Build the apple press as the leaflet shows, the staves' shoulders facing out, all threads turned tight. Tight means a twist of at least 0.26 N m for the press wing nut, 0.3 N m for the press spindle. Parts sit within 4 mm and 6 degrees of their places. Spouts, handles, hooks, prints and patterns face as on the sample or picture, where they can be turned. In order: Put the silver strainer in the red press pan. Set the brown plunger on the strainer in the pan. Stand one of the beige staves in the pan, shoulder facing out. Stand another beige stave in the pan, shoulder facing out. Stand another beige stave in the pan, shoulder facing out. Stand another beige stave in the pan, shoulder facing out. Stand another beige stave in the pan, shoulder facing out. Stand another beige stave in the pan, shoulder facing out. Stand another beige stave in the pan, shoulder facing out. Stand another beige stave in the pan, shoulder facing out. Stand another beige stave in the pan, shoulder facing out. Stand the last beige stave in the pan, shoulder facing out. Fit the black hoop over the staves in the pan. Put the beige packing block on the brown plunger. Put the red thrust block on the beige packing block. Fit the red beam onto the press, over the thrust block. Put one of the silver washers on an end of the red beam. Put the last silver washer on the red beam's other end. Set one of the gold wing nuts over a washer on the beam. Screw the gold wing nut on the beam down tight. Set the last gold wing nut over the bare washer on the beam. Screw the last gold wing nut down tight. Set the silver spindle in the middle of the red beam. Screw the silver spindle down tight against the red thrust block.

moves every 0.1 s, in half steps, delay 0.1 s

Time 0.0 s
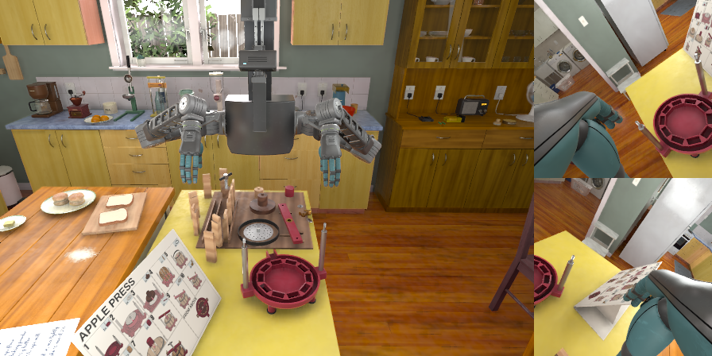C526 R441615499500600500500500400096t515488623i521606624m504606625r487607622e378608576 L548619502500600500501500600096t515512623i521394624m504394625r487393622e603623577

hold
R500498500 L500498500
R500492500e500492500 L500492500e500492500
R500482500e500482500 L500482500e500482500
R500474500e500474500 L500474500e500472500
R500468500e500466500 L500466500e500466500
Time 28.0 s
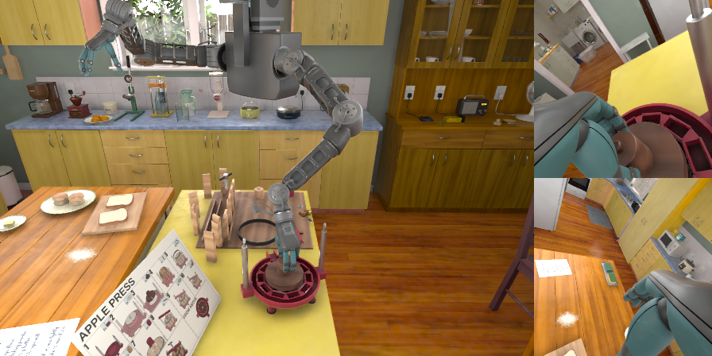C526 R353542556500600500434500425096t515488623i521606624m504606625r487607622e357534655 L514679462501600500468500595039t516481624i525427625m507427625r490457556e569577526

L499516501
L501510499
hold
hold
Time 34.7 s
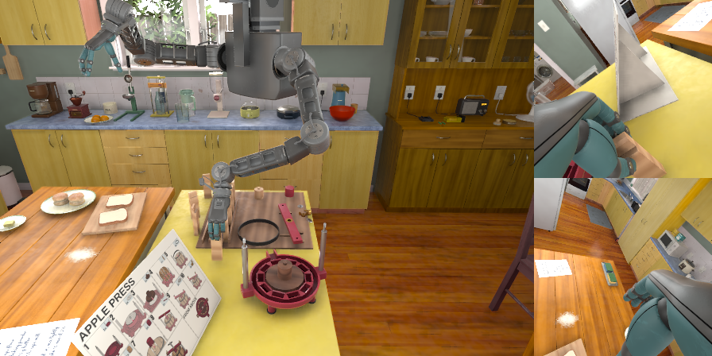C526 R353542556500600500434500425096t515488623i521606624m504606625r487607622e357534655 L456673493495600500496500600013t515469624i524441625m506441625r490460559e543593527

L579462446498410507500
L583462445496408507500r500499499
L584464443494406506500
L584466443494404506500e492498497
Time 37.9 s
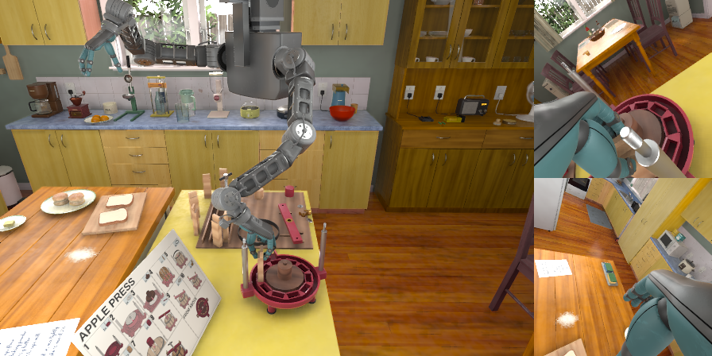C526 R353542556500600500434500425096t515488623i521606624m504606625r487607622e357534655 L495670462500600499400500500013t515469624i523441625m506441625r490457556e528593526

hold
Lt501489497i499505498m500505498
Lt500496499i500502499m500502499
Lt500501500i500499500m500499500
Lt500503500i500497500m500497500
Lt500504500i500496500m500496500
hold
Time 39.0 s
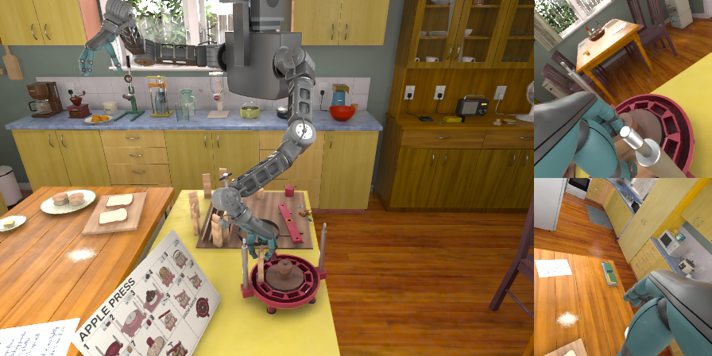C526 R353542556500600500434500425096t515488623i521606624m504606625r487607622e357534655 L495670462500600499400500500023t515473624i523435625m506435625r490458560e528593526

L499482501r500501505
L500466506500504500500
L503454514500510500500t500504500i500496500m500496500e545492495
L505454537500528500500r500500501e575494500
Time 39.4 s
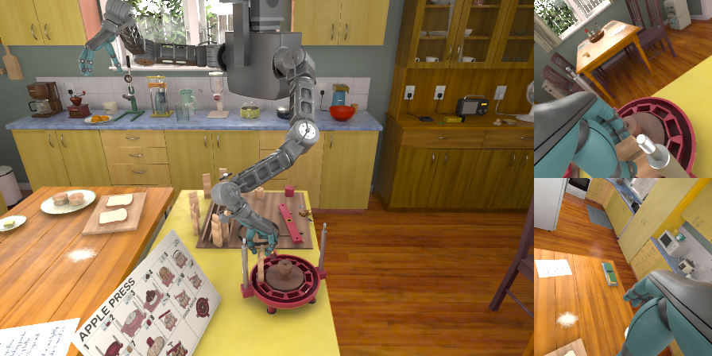C526 R353542556500600500434500425096t515488623i521606624m504606625r487607622e357534655 L495665463499600499400500503024t515473624i523434625m506434625r490459565e530593526

L506462561501546499500t500503500
L507480588501564499500
L503490600501578499500
L497500615501588499500
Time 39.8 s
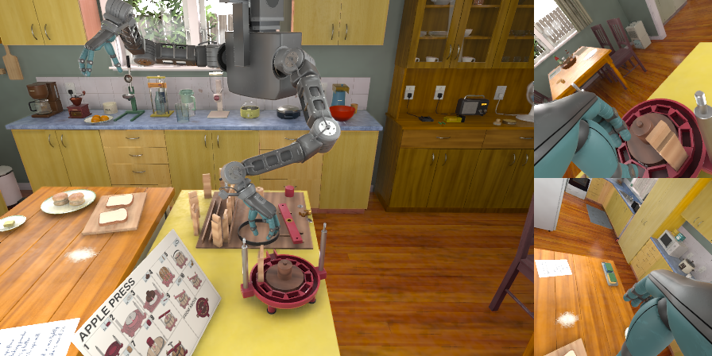C526 R353542556500600500434500425096t515488623i521606624m504606625r487607622e357534655 L496658477500600498408500540031t515476624i524430625m506430625r490459566e549592527

L490504621503594500500e589458511
L484508621503596500500e573454507
L477508617503596500500e555458505
L469508614503596500500
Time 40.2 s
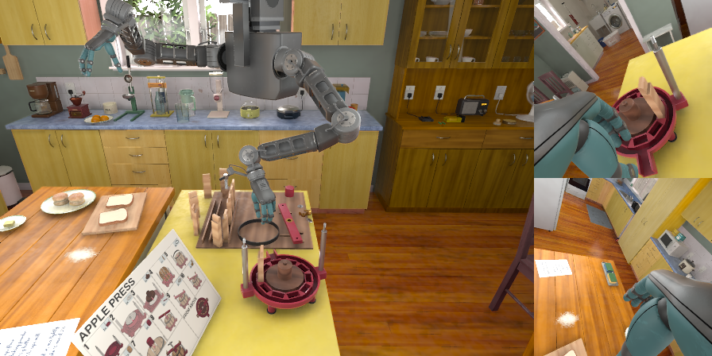C526 R353542556500600500434500425096t515488623i521606624m504606625r487607622e357534655 L494659502500600499456501590031t515476624i524430625m506430625r490459566e569584530

L463506611503596500500
L454508611500598500500
L446508608500600500500
L439508604503600500500
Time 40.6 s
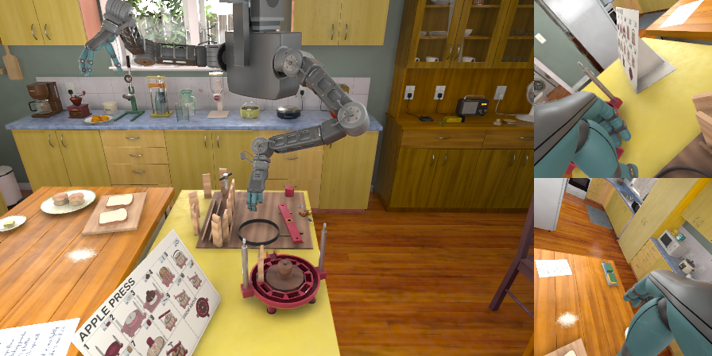C526 R353542556500600500434500425096t515488623i521606624m504606625r487607622e357534655 L486660527500600499527500596031t515476624i524430625m506430625r490459566e576579532

L432508599503598500500e486504491
L424508596501598501500e471514487
L418508593501598501500e456522484
L422512581501588501500e447526482
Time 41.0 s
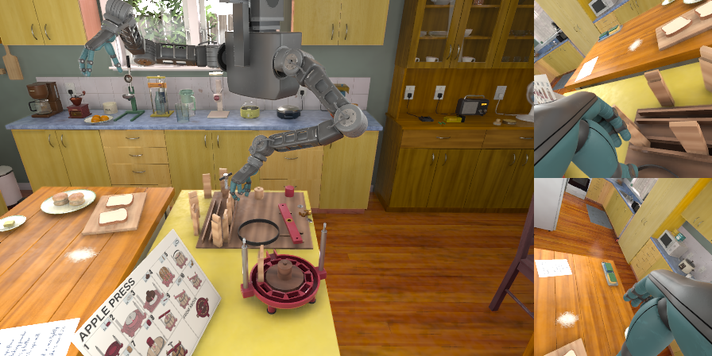C526 R353542556500600500434500425096t515488623i521606624m504606625r487607622e357534655 L471662549501600500585500553031t515476624i524430625m506430625r490459566e573580531

L428518564501572501500e439526481
L446520542501550501500
L464518523500530500500
L484512510500516500500
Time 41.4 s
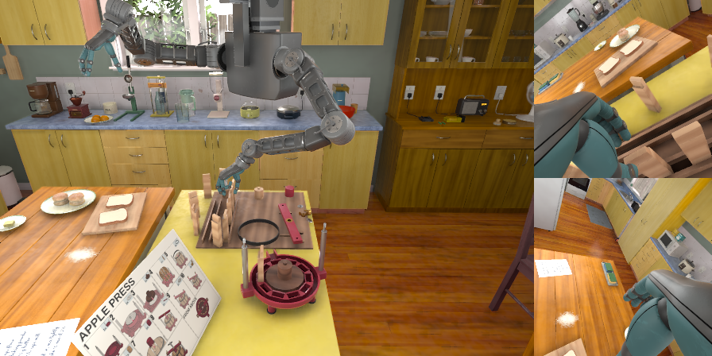C526 R353542556500600500434500425096t515488623i521606624m504606625r487607622e357534655 L458666561500600500600500508031t515476624i524430625m506430625r490459566e562585527

L494504503
hold
hold
L501512499
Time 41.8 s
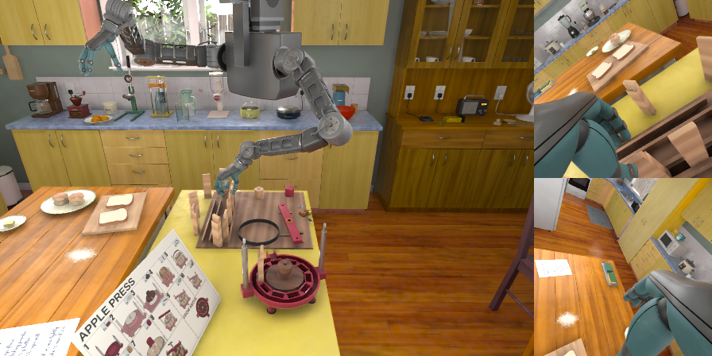C526 R353542556500600500434500425096t515488623i521606624m504606625r487607622e357534655 L457666562500600500600500504031t515476624i524430625m506430625r490459566e559586527

L503524497503498500500
L503540497
L500546497
L500538500
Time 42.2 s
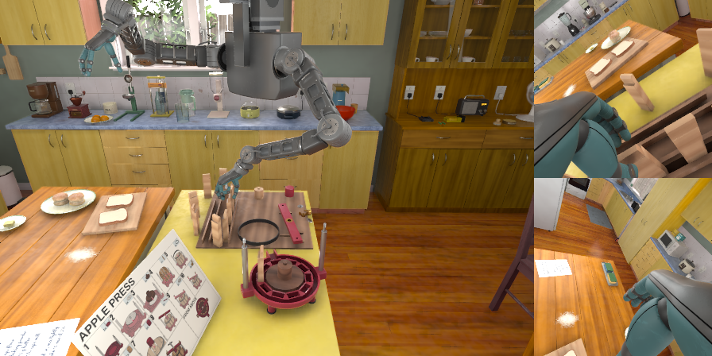C526 R353542556500600500434500425096t515488623i521606624m504606625r487607622e357534655 L457673562500600501600500505031t515476624i524430625m506430625r490459566e559588528

L501522499
L500510500
hold
L500500500
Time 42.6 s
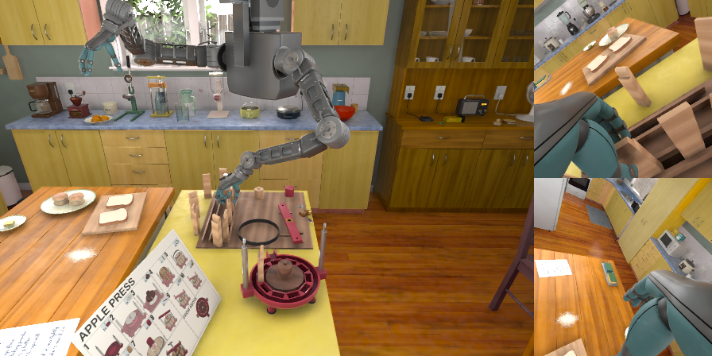C526 R353542556500600500434500425096t515488623i521606624m504606625r487607622e357534655 L457677562500600501600500504031t515476624i524430625m506430625r490459566e558590529

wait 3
Lt500495500i500504500m500505500
hold
Lt500495500i500504500m500505500
Lt500496500i500504500m500505500
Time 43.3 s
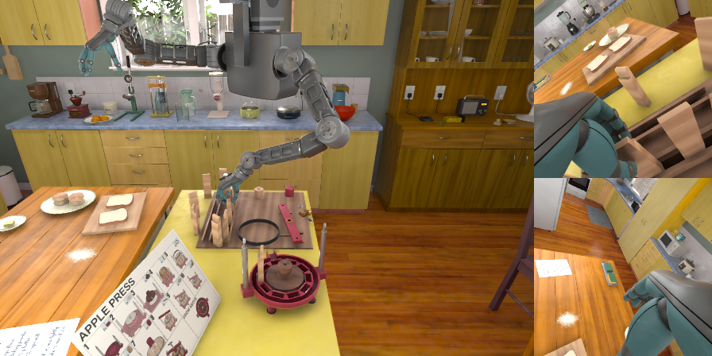C526 R353542556500600500434500425096t515488623i521606624m504606625r487607622e357534655 L457677562500600501600500505023t515472624i524434625m506435625r490459566e558590529

Lt500496500i500504500m500505500
Lt500496500i500504500m500505500
Lt500501500i500505500m500501500
Lt500501500i500505500
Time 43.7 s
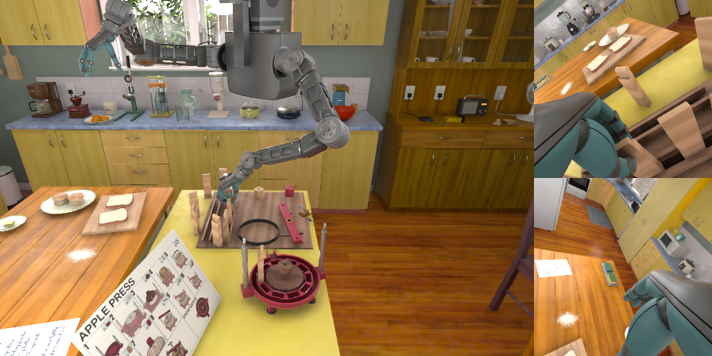C526 R353542556500600500434500425096t515488623i521606624m504606625r487607622e357534655 L457677562500600501600500505015t515469625i524438625m506439626r490459566e558590529

Lt500497499i500500499m500502499
Lt501490498i500501499m500504499r500500499
Lt501485496i499503499m500506498r500500497
Lt501484495i499506498m500508497
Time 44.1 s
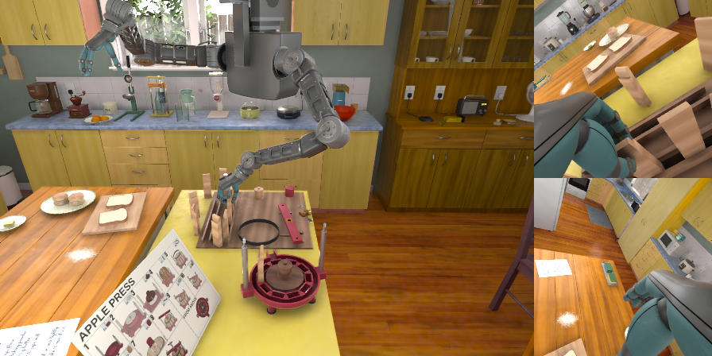C526 R353542556500600500434500425096t515488623i521606624m504606625r487607622e357534655 L457677562500600501600500505014t515468624i524439625m506439626r490459565e558590529

L500496500t501486496i499507498r500500497
L500490500r500500497
L503476494
L504460487501498499500r500500497
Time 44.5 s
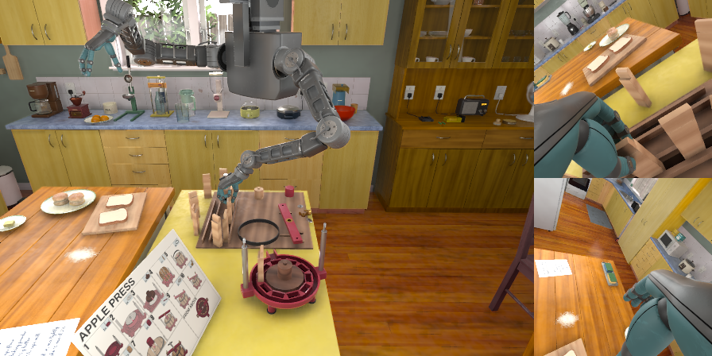C526 R353542556500600500434500425096t515488623i521606624m504606625r487607622e357534655 L458676562500600501600500505013t515468624i524440625m507440626r490459561e558590529

L515448469503496500500
L526442447503492500500r500499497
L541444424503488500500
L549448410503486500500
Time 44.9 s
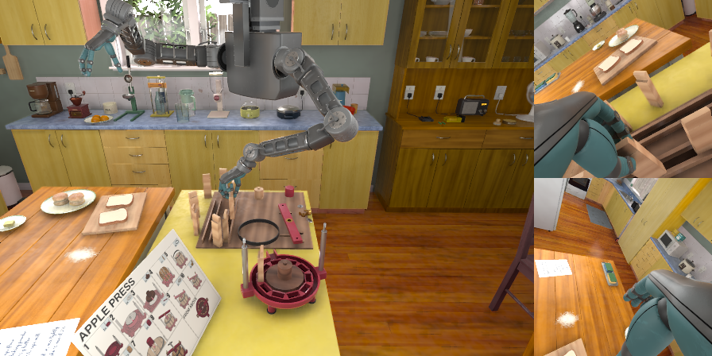C526 R353542556500600500434500425096t515488623i521606624m504606625r487607622e357534655 L462665553500600502600500509013t515468624i524440625m507440626r490459558e564582526

L558454405506486500500r500499498
L559456403506484500500
L562456403504484501500
L564456402504484501500
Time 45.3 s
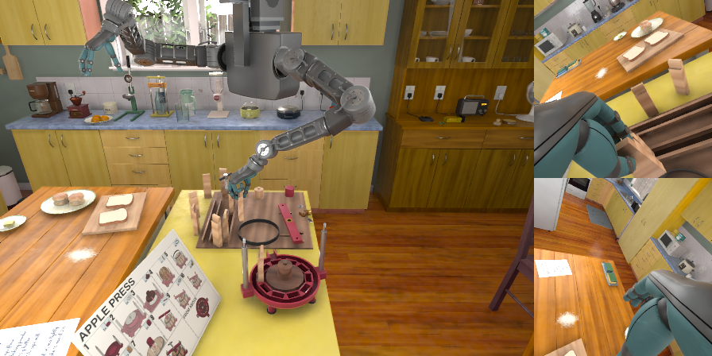C526 R353542556500600500434500425096t515488623i521606624m504606625r487607622e357534655 L474655533499600506598500520013t515468624i524440625m507440626r490458556e576564524

L564456399503484500500
L561456402504484501500
L558456402504484501500
L554458400504484501500
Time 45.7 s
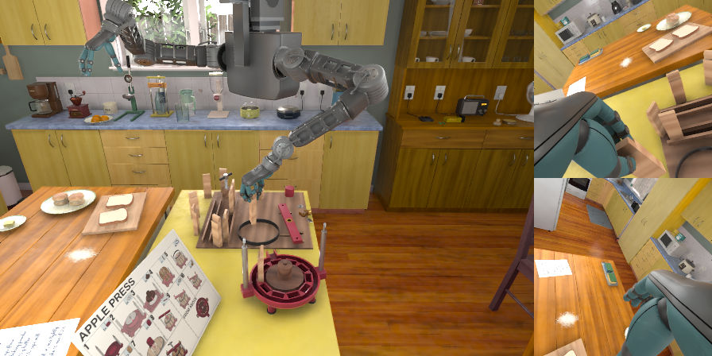C526 R353542556500600500434500425096t515488623i521606624m504606625r487607622e357534655 L488645512497600508595500531013t515468624i524440625m507440626r490458556e585548527

L548458400504484501500
L543456397504484501500
L536456396504484501500
L527458393504486501500
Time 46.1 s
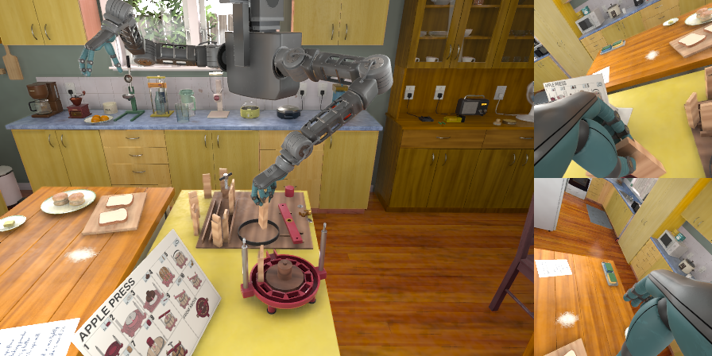C526 R353542556500600500434500425096t515488623i521606624m504606625r487607622e357534655 L497636490495599511591500542013t515468624i524440625m507440626r490458556e589541531

L517462391504486501500
L506466386504484501500t502486496m499509496r500499500
L496476384504484501500
L483490382501484501500e447544460
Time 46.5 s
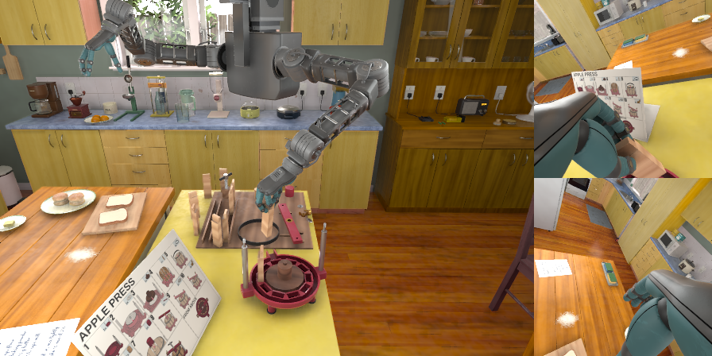C526 R353542556500600500434500425096t515488623i521606624m504606625r487607622e357534655 L500628465493599514585499552013t516468624i524440625m507440625r490457556e586544528

L480510396501486501500e438544459
L480528419501490501500e438538462
L489548449500494500500e451536475
L499562479
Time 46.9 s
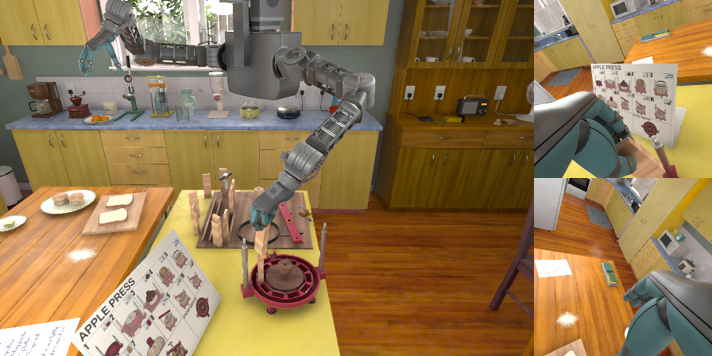C526 R353542556500600500434500425096t515488623i521606624m504606625r487607622e357534655 L496632446490598515581499559013t516468624i524440625m507440625r490457556e574553519

L510574499499498499500
L513578507
L513572507
L510566507
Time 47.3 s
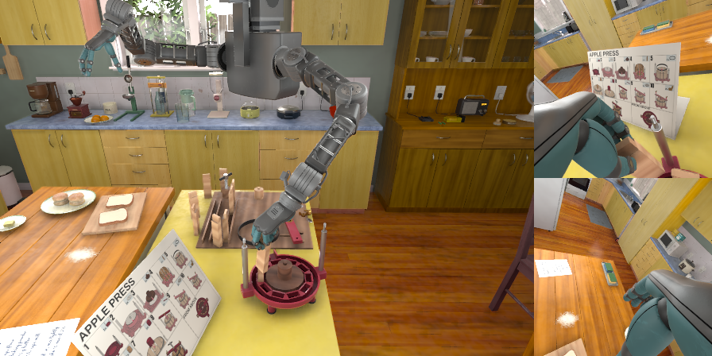C526 R353542556500600500434500425096t515488623i521606624m504606625r487607622e357534655 L498647445490598515580499560013t516468624i524440625m507440625r490457556e568560518

L508554506
L507536504
L504520501
hold
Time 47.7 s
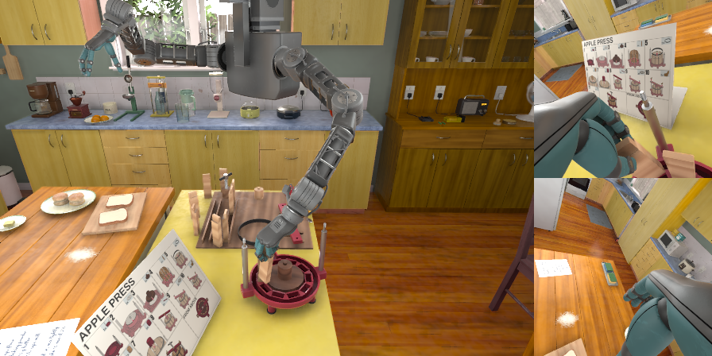C526 R353542556500600500434500425096t515488623i521606624m504606625r487607622e357534655 L500657446490598515580499560013t516468624i524440625m507440625r490457556e566566519

Lt500486496m499508497
L500498500
hold
L500508500501502501500
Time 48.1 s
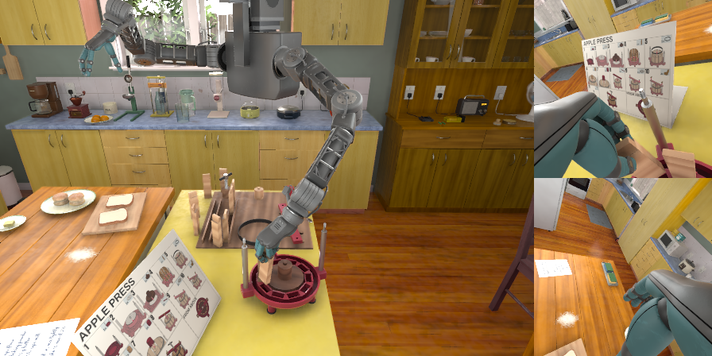C526 R353542556500600500434500425096t515488623i521606624m504606625r487607622e357534655 L500658446490598515580499560013t516468624i524440625m506440626r490457556e566566519

L500526500504506501500
L501536501504508501500
L501530501
L500520500
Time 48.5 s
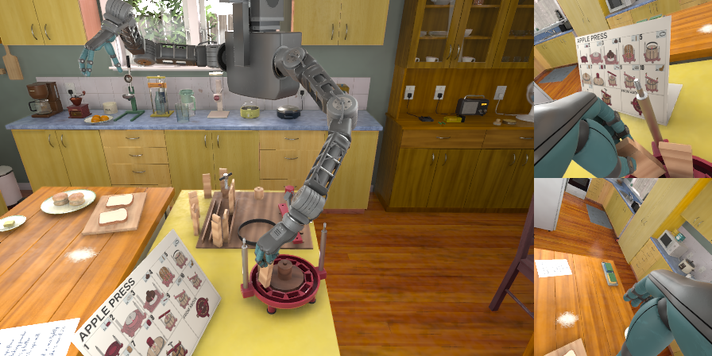C526 R353542556500600500434500425096t515488623i521606624m504606625r487607622e357534655 L500663446490598517582499557013t516468624i524440625m506440626r490457556e562570519

L500516500
L501512499
L504506496
L503502494
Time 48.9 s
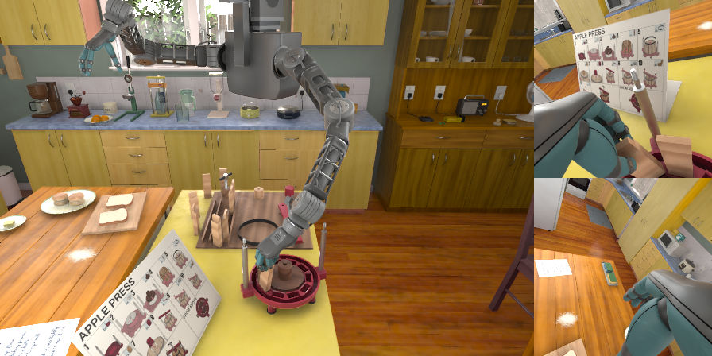C526 R353542556500600500434500425096t515488623i521606624m504606625r487607622e357534655 L500666446490598517582499557013t516468624i524440625m506440626r490457556e560573519

L503502494
L501502499497500497500
L496504504493500493500e509486497
L491508511489500491500e514482497
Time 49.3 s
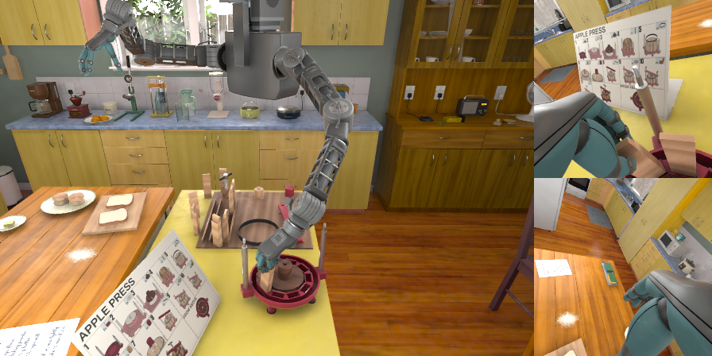C526 R353542556500600500434500425096t515488623i521606624m504606625r487607622e357534655 L501667446491598516582498557013t516468624i524440625m506440626r490457556e559574519

L488510517487500490500
L488512520487500490500
L488512517486500491500
L490510513
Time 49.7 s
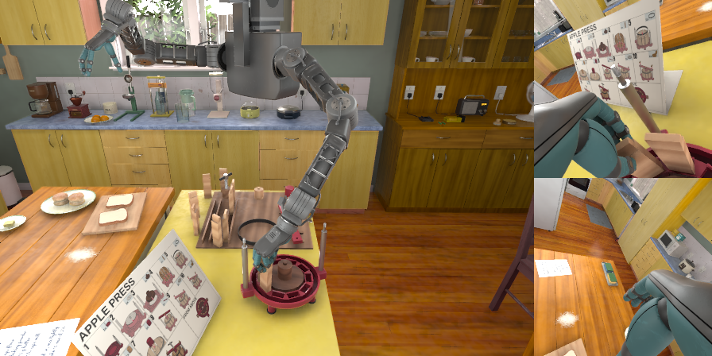C526 R353542556500600500434500425096t515488623i521606624m504606625r487607622e357534655 L498669449498600506582498557013t516468624i524440625m506440626r490457556e562570518

L494504506496500499500
hold
hold
hold
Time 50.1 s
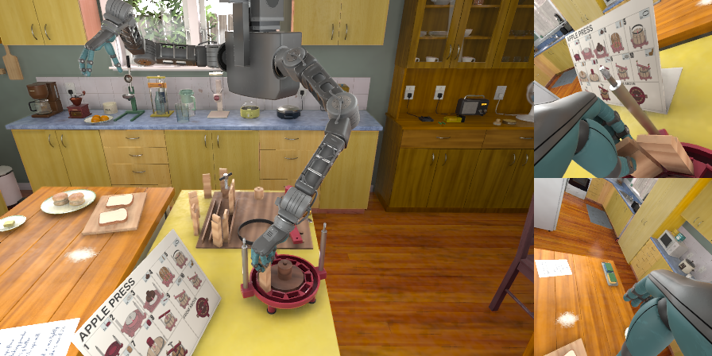C526 R353542556500600500434500425096t515488623i521606624m504606625r487607622e357534655 L497670450500600503582498557013t516468624i524440625m506441626r490457556e563569518

L501498501
L501492501
L500482500
L500474497503502500500
L503474494507502502500
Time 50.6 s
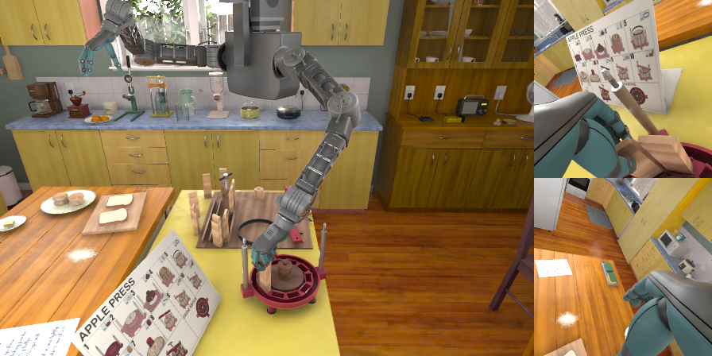C526 R353542556500600500434500425096t515488623i521606624m504606625r487607622e357534655 L498668450500600503582498557013t516468624i524440625m506441626r490457556e564568518

L506476489511502506500
L510482485517504509500
L510486485521506510500t499486495m500508496
L507490487518504510500
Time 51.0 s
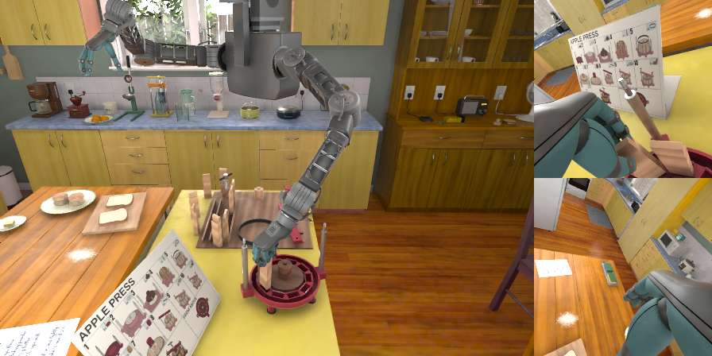C526 R353542556500600500434500425096t515488623i521606624m504606625r487607622e357534655 L499663448497599511583497555013t516468624i524440625m506441626r490457556e563568518

L506494492513502507500
L504498496
L501500499501500501500
hold
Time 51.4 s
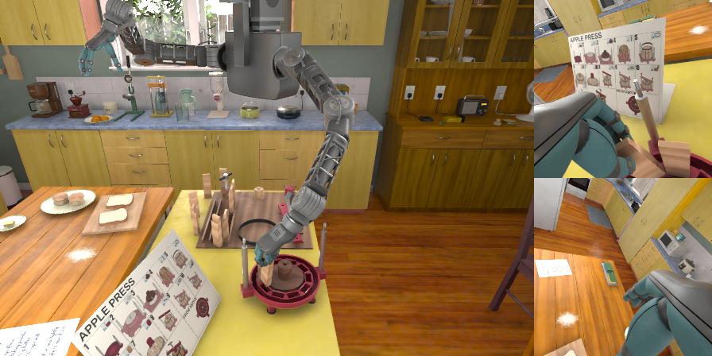C526 R353542556500600500434500425096t515488623i521606624m504606625r487607622e357534655 L500662446492597521585496553013t515468624i524440625m507440625r490457556e559571517

hold
L499500499494492500500
L499504499492484500500
L501512501493486501500t501486496
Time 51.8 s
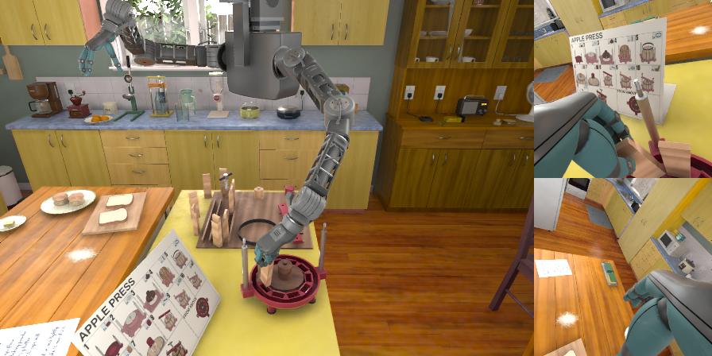C526 R353542556500600500434500425096t515488623i521606624m504606625r487607622e357534655 L500662446491598519583497555013t515468624i524440625m507440625r490457556e560570518

L500516500
L499516501
L499514499
L503510497
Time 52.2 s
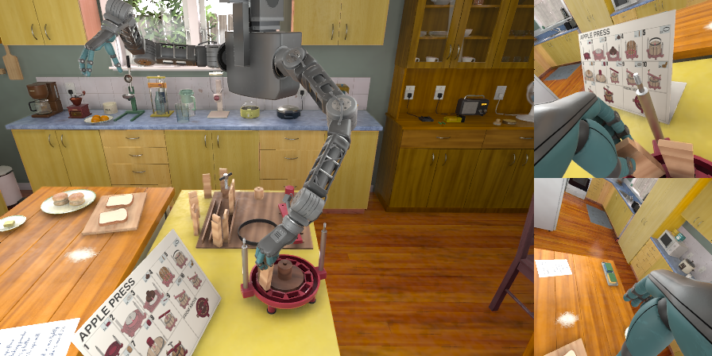C526 R353542556500600500434500425096t515488623i521606624m504606625r487607622e357534655 L500665446489598516580499560013t515468624i524440625m507440625r490457556e562571519

L504506496
L503502494
L503502494
L499502501496500496500
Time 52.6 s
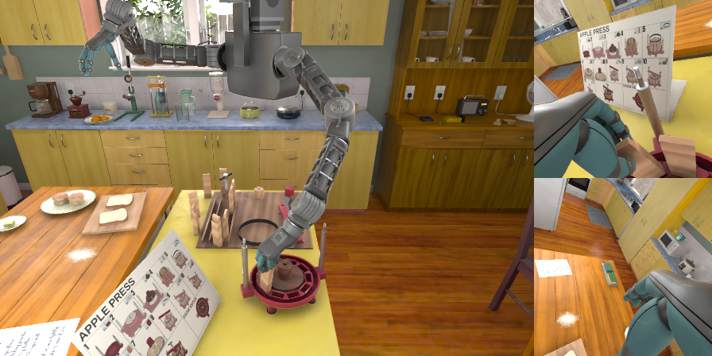C526 R353542556500600500434500425096t515488623i521606624m504606625r487607622e357534655 L500667446489598516580499560013t515468624i524440625m507440625r490457556e560573519

L493506510490500493500
L490508515487500490500e513480493
L488512517486500488500
L490512515486500491500
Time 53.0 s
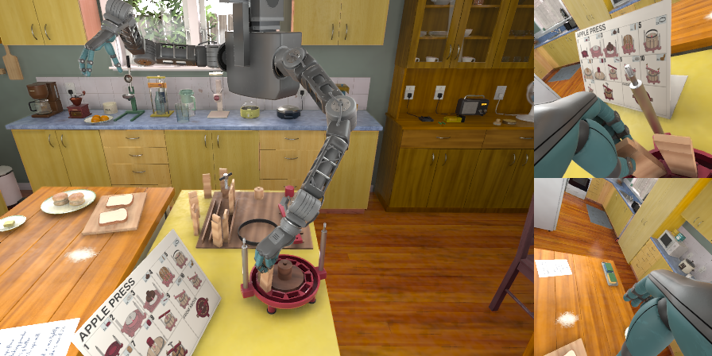C526 R353542556500600500434500425096t515488623i521606624m504606625r487607622e357534655 L499668447494599510580499560013t515468624i524440625m507440625r490457556e562570518

L488514517487500493500
hold
L499504504
hold
